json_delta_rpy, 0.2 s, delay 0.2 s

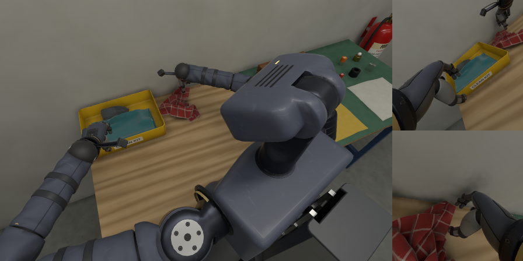R 701 -224 70, 2 -2 -100, 75 -66 3, 60, tips 14 10 124, 24 84 125, 6 84 125, -10 41 66, -22 39 60. L 533 239 201, 23 -11 -97, -88 40 -26, 50, tips 15 -14 125, 24 -80 125, 6 -79 125, -10 -40 66, -22 -39 60. Base. Camera -25 258 875, 47 -36 -81, -62 -78 -1

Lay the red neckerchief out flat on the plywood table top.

{"right": {"position": {"x": 3.2, "y": -1.5, "z": -23.9}, "grip": 0.63}}
